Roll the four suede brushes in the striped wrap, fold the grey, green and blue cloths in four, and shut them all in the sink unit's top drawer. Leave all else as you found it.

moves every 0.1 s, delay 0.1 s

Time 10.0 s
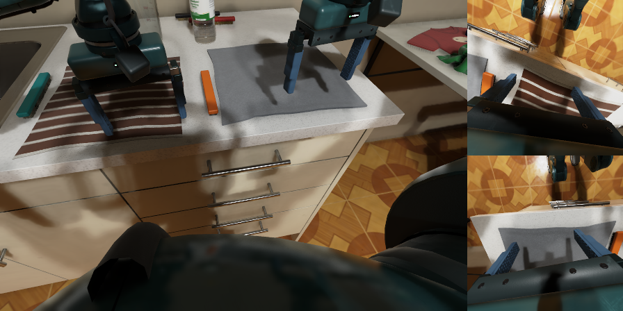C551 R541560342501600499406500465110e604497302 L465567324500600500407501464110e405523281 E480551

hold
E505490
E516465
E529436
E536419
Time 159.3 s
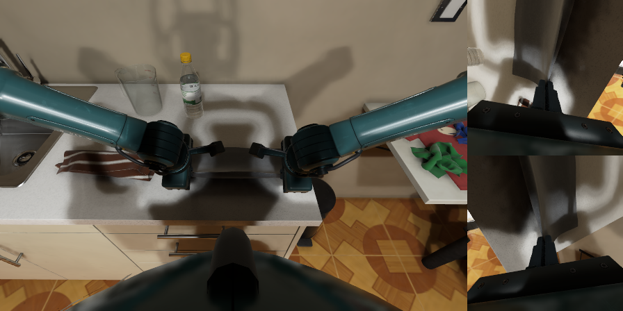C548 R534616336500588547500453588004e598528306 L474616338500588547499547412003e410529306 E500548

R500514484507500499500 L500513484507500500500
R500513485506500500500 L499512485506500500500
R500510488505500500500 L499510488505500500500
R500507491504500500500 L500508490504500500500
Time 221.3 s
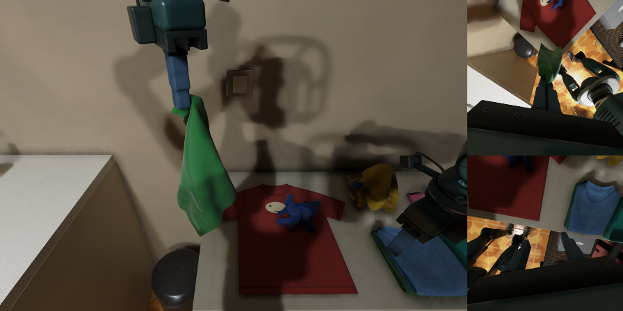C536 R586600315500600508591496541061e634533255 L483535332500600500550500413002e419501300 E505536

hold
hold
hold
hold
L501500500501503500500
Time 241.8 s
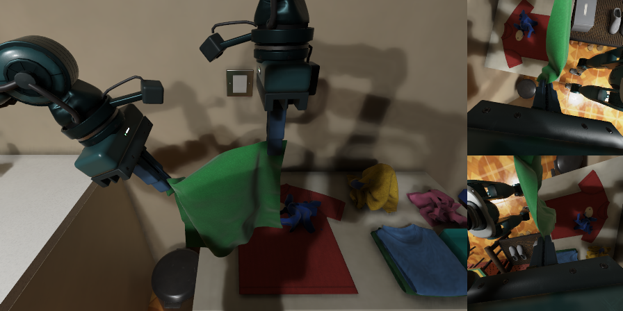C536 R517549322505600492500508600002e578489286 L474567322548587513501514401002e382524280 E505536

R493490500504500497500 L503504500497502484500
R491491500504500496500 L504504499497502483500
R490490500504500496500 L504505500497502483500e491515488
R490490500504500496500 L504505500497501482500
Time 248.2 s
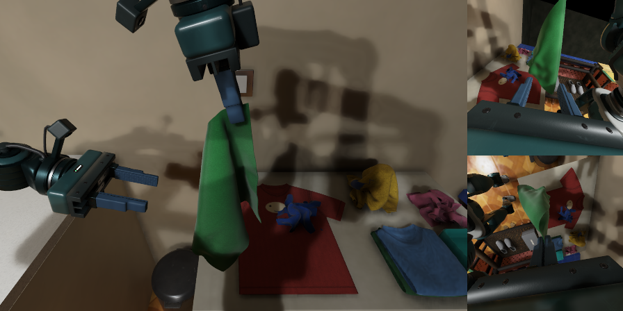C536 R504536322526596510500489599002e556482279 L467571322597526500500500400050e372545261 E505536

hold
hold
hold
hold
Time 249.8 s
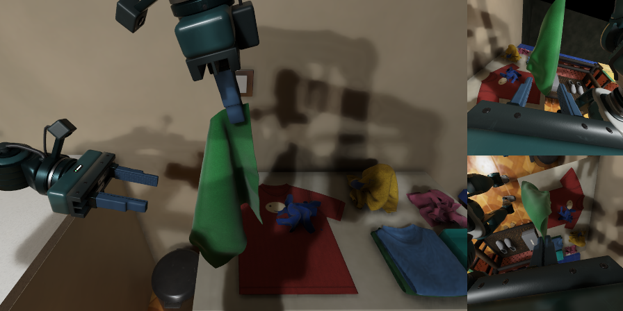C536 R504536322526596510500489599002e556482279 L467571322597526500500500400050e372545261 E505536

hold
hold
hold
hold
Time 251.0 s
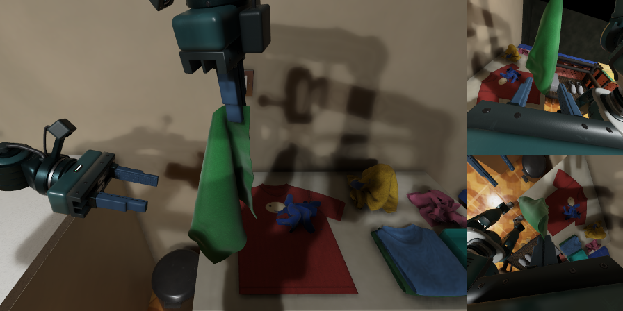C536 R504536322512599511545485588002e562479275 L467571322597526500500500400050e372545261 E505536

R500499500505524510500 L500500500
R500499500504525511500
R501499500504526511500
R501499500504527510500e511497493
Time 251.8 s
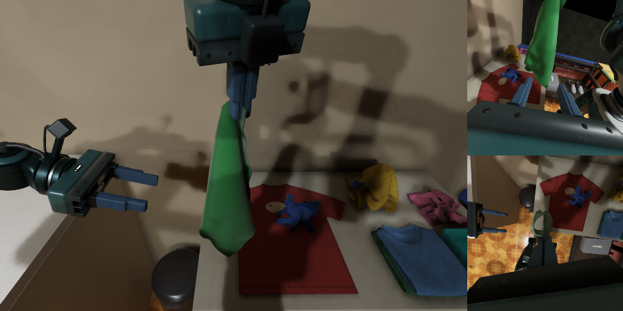C536 R505535322496598520596499527002e570476269 L467571322597526500500500400050e372545261 E505536

R502499500500524506500
R502500500498523506500
R502500500496523506500e503502503
R501501500494523506500
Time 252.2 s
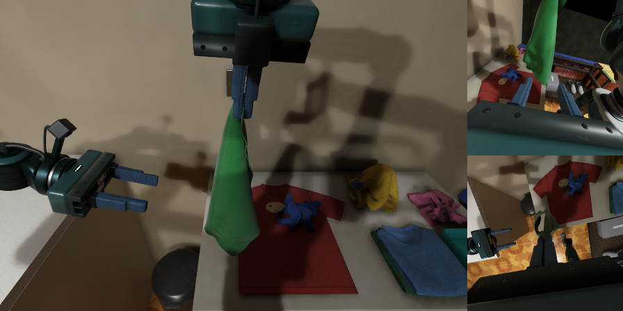C536 R506535322494598519599509486002e572476269 L467571322597526500500500400050e372545262 E505536

R502501501493523507500
R501500500493524508500
R501499500492525509500
R501500501492525510500e512507508
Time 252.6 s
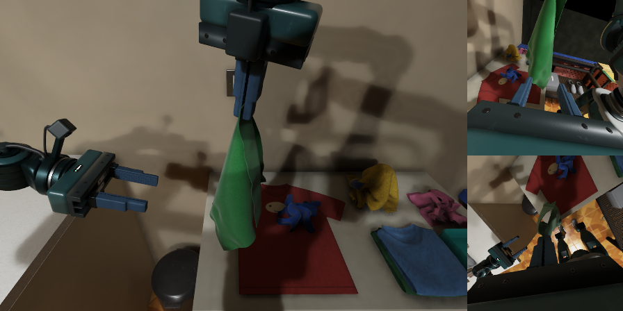C536 R506535322488599512587516454002e573476270 L467571322597526500500500400050e372545261 E505536

R501500502492524510500
R501500502491524510500
R500500502492524510500
R500500502493523510500e512504501
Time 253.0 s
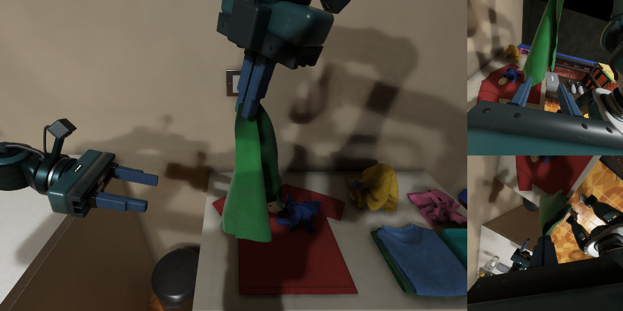C536 R507535323475597506557520420002e578479271 L467571322597526500500500400050e372545261 E505536

R501500502493522509500e515506503
R501500503494520508500
R500499503495518507500
R500499501496516506500
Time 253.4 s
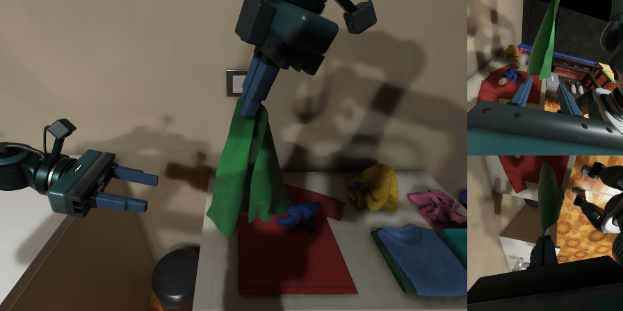C536 R507535324466594506529517406002e582480271 L467571322597526500500500400050e372545261 E505536

R500500501497513505500e508503499
R501500502497510504500e509506503
R501500501498505502500
hold
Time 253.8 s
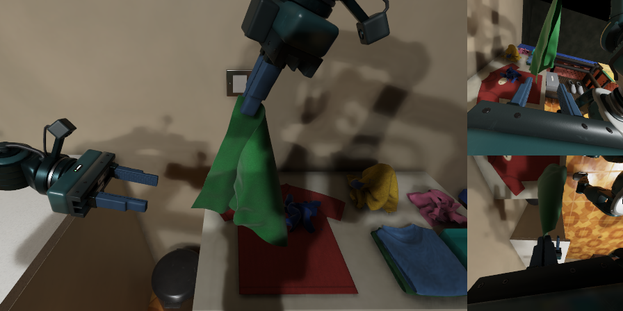C536 R507535324462592508516515402002e585481271 L467571322597526500500500400050e371545261 E505536

hold
hold
hold
R500500501500501500500
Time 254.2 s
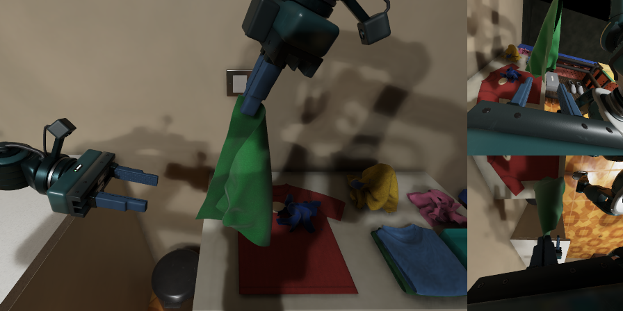C536 R507535324462592508517515403002e585481271 L467571322597526500500500400050e372545261 E505536

hold
hold
hold
hold
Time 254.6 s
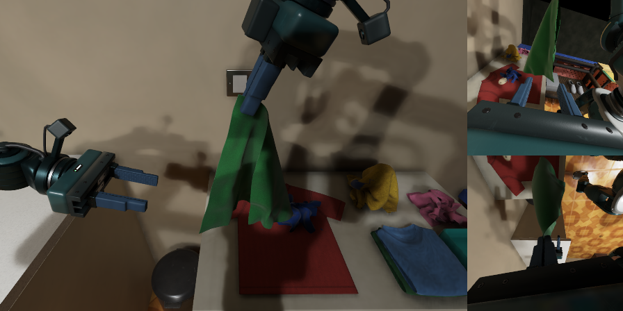C536 R507535325463592508516515402002e585481271 L467571322597526500500500400050e372545261 E505536

hold
hold
hold
hold
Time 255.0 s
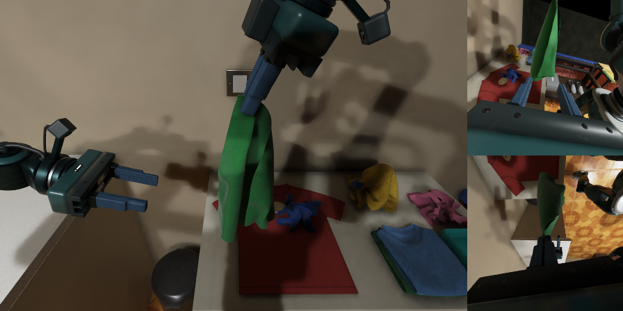C536 R507535324463592508516515402002e585481271 L467571322597526500500500400050e372545261 E505536

hold
hold
hold
hold
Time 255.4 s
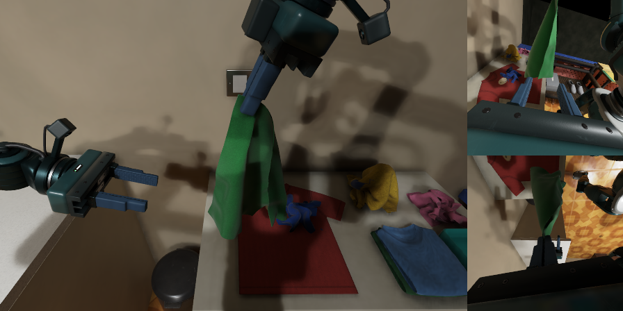C536 R507535324463592508516515402002e585481271 L467571322597526500500500400050e372545261 E505536

hold
hold
hold
hold
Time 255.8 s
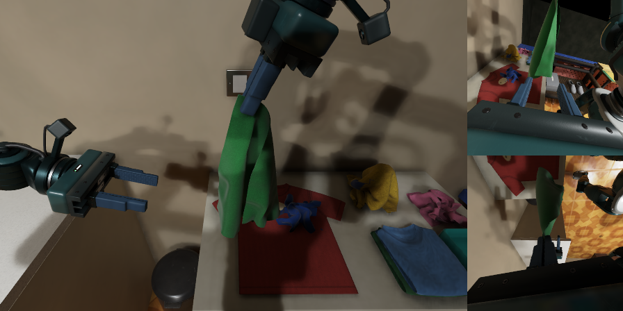C536 R507535324463592508516515402002e585481271 L467571322597526500500500400050e372545261 E505536

hold
hold
hold
hold
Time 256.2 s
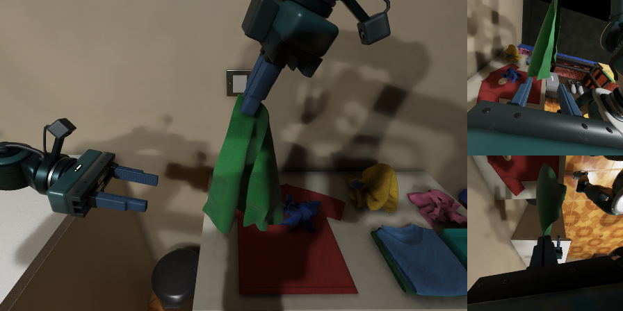C536 R507535324463592508516515402002e585481271 L467571322597526500500500400050e372545261 E505536

hold
hold
hold
hold
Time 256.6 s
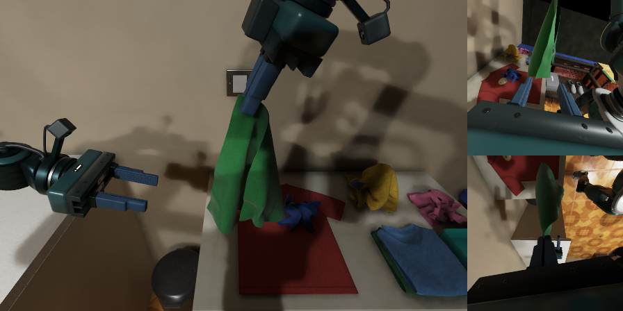C536 R507535324463592508516515402002e585481271 L467571322597526500500500400050e372545261 E505536

hold
hold
hold
hold
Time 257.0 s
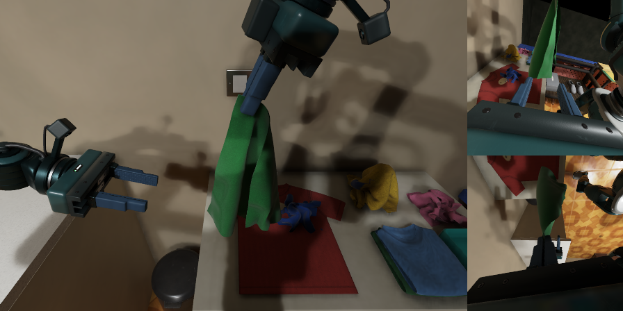C536 R507535324463592508516515402002e585481271 L467571322597526500500500400050e372545261 E505536

hold
hold
hold
hold
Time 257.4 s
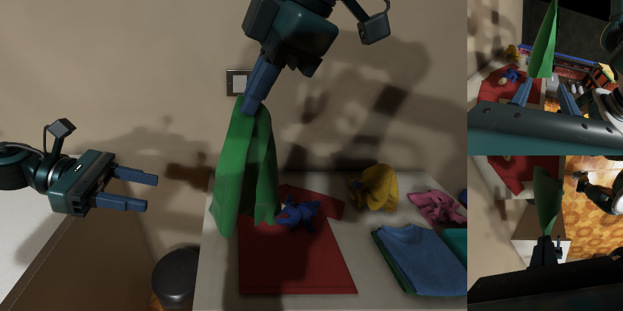C536 R507535324463592508516515402002e585481271 L467571322597526500500500400050e372545261 E505536

hold
hold
hold
hold
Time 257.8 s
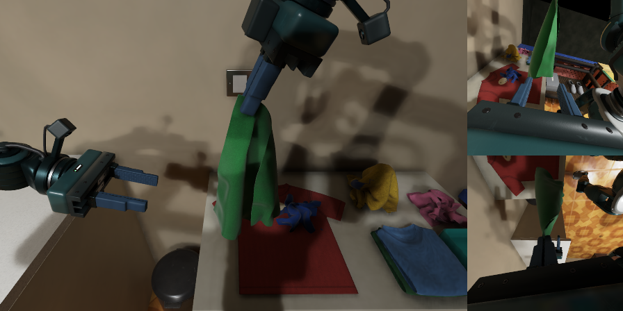C536 R507535324463592508516515402002e585481271 L467571322597526500500500400050e372545261 E505536

hold
hold
hold
hold
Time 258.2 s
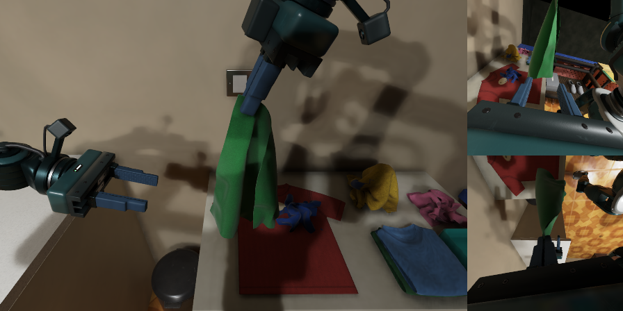C536 R507535324463592508516515402002e585481271 L467571322597526500500500400050e372545261 E505536

hold
hold
hold
hold
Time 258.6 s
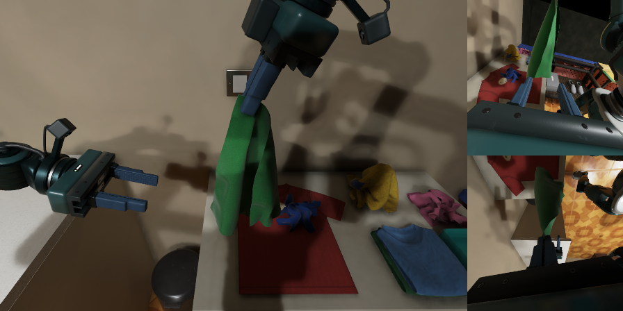C536 R507535324463592508516515402002e585481271 L467571322597526500500500400050e372545261 E505536

hold
hold
hold
hold
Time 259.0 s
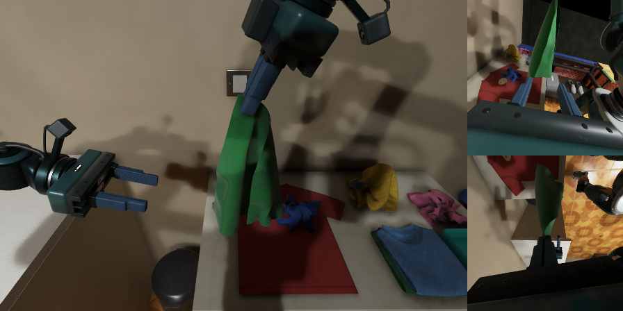C536 R507535324463592508516515402002e585481271 L467571322597526500500500400050e372545261 E505536

hold
hold
hold
hold
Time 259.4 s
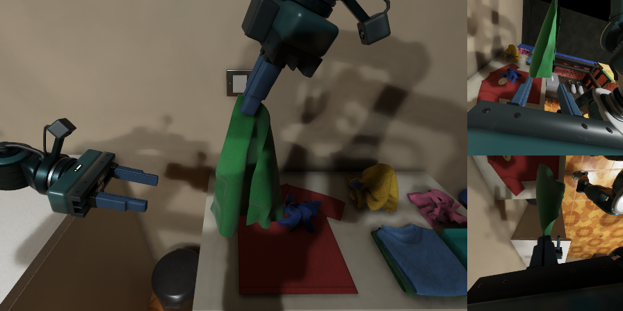C536 R507535324463592508516515402002e585481271 L467571322597526500500500400050e372545261 E505536

hold
hold
hold
hold
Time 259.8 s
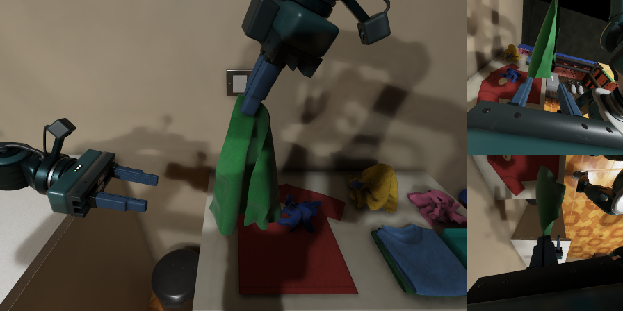C536 R507535324463592508516515402002e585481271 L467571322597526500500500400050e372545261 E505536

hold
hold
R500500500500498500500 L501501500
R500500500500496500500 L502502499
R500500500500494500500 L503502498
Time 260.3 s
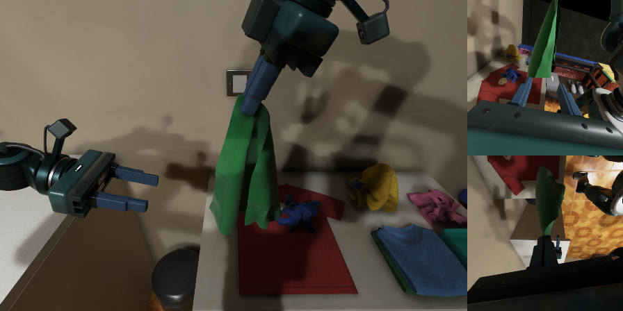C536 R507535324462592507519515403002e585481272 L467572322597526500500500400050e372545262 E505536

R500500500500493500500 L504502498500500499497
R499500500500493500500 L504503498500500499497
R499500500500492500500 L504503498
R500500500500490500500 L505503497
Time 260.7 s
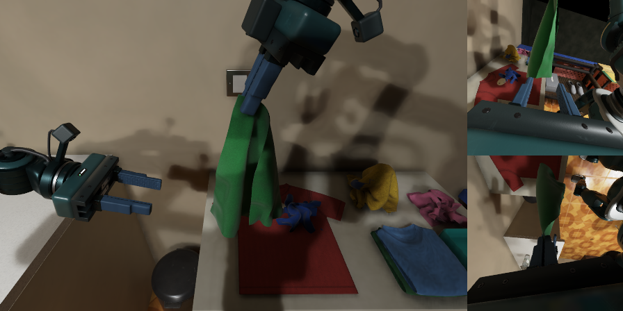C536 R507535324462592502530515406002e586483275 L469573321597525500500500400047e372545262 E505536

R500500500500490500500 L505504497
R500500500500490500500 L505504497500500499500
R500501500500489500500 L506504497
R499500500500488500500 L506504496
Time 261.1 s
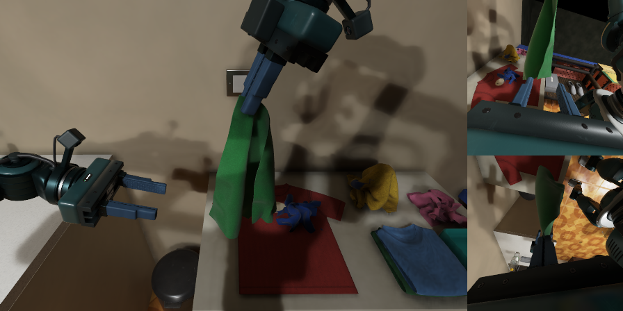C536 R507535324462592495547515413002e586486278 L472575319597524500500500400047e372546263 E505536

R500500500500488500500 L506504497500500500497
R500500500500488500500 L506505497500500499500
R500500500500488500500 L506505496
R500500500501488499500 L506504496
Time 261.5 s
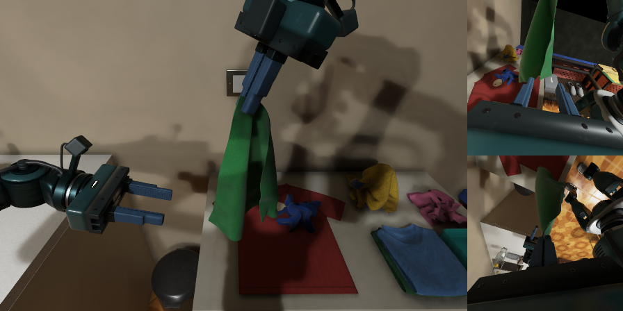C536 R507535324463592489561515422002e585489282 L474577318597523500500500400044e372546264 E505536

R500500499501488499500 L506504497
R500500500500488500500 L506504497500500499500
R500501500500489500500 L506504497500500499497e500499503
R500500500500489500500 L506504497e501498504
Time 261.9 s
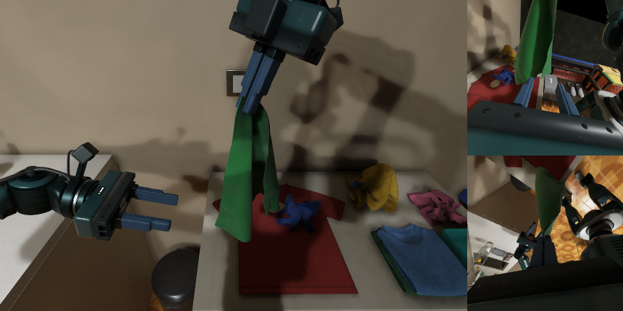C536 R507535324466592483574515434002e583491285 L477578316597523500500500400041e373547265 E505536

R500500500500489500500 L506504496
R500500500500490500500 L505504496500500499500
R500500500500490500500 L505504497
R500500500500491500500 L505503498
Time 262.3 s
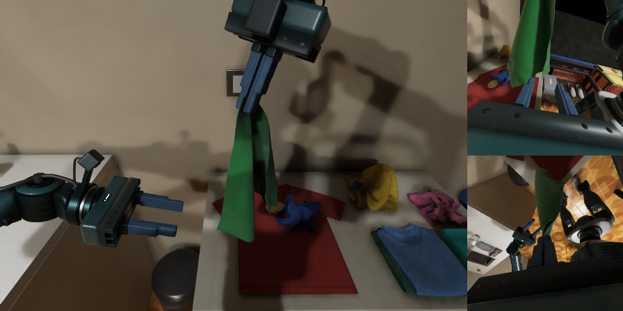C536 R507535324469592478583515447002e581493288 L479580315598522500500500400041e373547267 E505536

R501500500500492500500 L504503498
R501500500500493500500 L503503498
R500500500500493500500 L503502498500500499500
R500500500500494500500 L503502498
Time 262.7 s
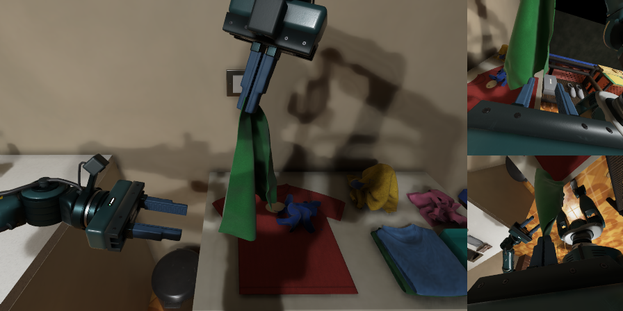C536 R507535324472592474589515457002e579495290 L481581314598521500500500400041e374547268 E505536

R500501500500496500500 L502501499
hold
L501500500
hold
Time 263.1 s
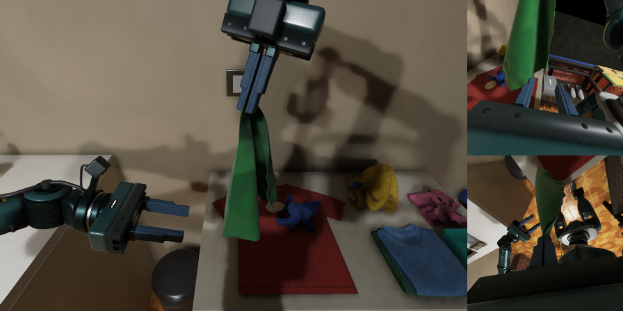C536 R507535324472592473590515460002e578495290 L482582314598521500500500400041e374548268 E505536

hold
hold
hold
hold
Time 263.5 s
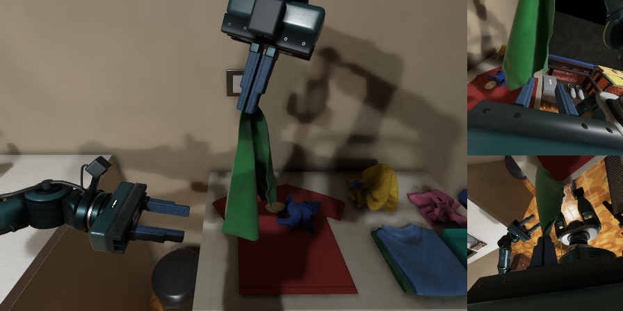C536 R507535324472592473590515460002e578495290 L482582314598521500500500400041e374548268 E505536

hold
hold
hold
hold
hold
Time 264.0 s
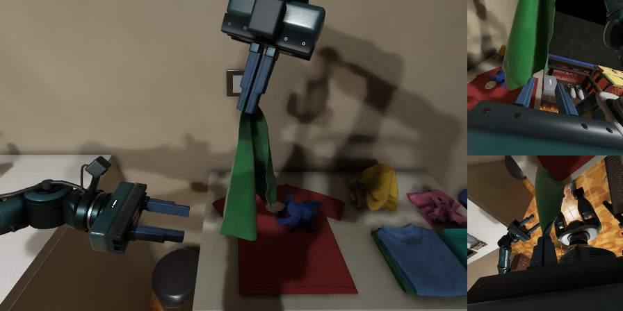C536 R507535324472592473590515460002e578495290 L482582314598521500500500400041e374548268 E505536

hold
hold
hold
hold
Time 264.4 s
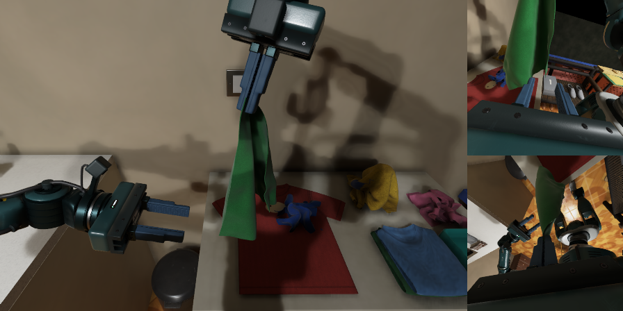C536 R507535324472592473590515460002e578495290 L482582314598521500500500400041e374548268 E505536

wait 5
L505501500500500500496
L510503500500500500493
L514504500
L516504500
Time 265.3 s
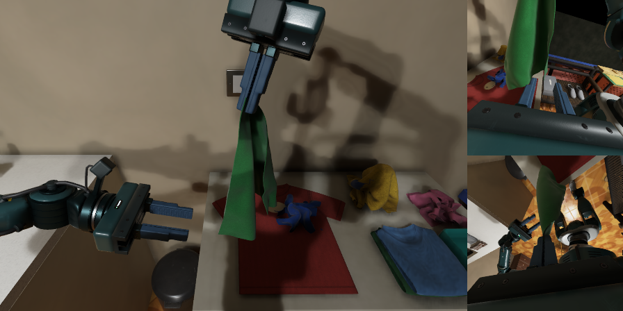C536 R507535324472592473590515460002e578495290 L485583314598521500500500400034e375549271 E505536

L517504501
L516504501500500500497
L515504500
L514503500
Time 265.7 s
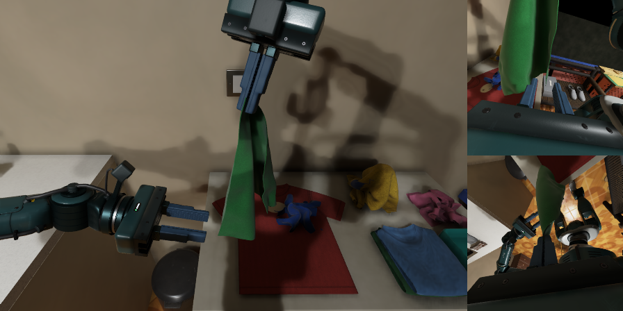C536 R507535324472592473590515460002e578495290 L492584314598521500500500400031e378551278 E505536

L514503500
L514503500
L513503500
L512503499e507500511
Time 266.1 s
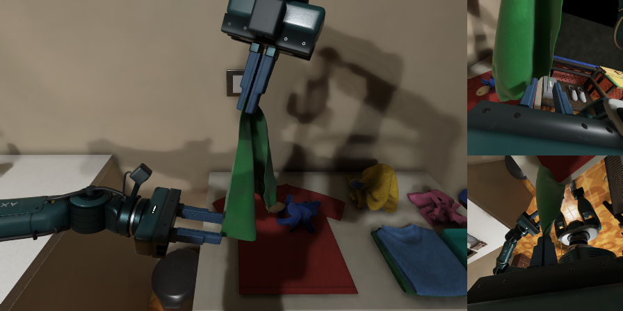C536 R507535324472592473590515460002e578495290 L499586314598521500500500400031e382553283 E505536

L509502499
L507501500
R500499500
hold
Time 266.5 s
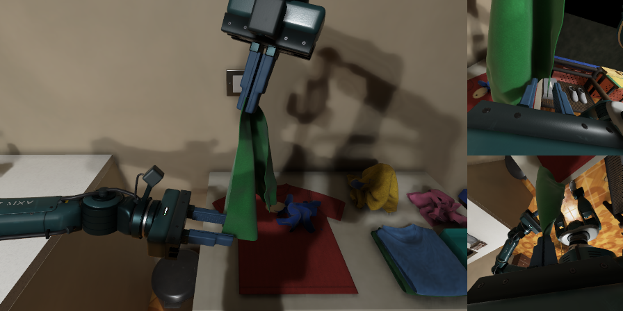C536 R507535324472592473590515460002e578495290 L502586314598521500500500400031e384552286 E505536

hold
hold
hold
hold
